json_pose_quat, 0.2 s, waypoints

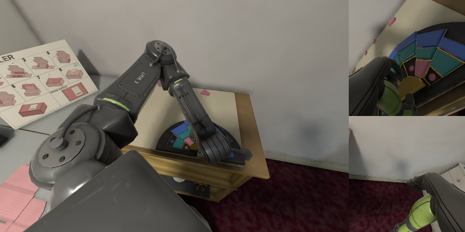R 520 -206 256, 0 0 -100, 100 0 0, 96, tips 15 -12 123, 21 106 124, 4 106 125, -13 107 122, -28 104 102. L 338 170 39, -9 14 -99, -83 -56 0, 20, tips 17 -23 107, 17 -70 107, 6 -45 62, -10 -43 56, -22 -42 50. Base. Head 44 49. Camera 78 54 536, 47 46 -75, 70 -72 0
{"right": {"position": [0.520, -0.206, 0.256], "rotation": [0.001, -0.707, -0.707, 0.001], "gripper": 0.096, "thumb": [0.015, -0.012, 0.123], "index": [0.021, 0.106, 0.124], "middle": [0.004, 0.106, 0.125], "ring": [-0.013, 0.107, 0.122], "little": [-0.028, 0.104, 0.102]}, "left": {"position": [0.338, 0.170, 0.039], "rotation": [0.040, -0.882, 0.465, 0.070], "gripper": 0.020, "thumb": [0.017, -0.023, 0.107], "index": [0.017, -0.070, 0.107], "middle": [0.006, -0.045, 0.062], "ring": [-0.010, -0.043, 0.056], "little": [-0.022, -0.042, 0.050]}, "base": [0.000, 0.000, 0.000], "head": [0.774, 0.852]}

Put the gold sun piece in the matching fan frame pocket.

{"left": {"position": [0.338, 0.170, 0.031], "gripper": 0.005, "thumb": [0.017, -0.030, 0.104], "index": [0.018, -0.061, 0.105], "middle": [0.006, -0.045, 0.063]}, "base": [0.001, 0.000, -0.001]}
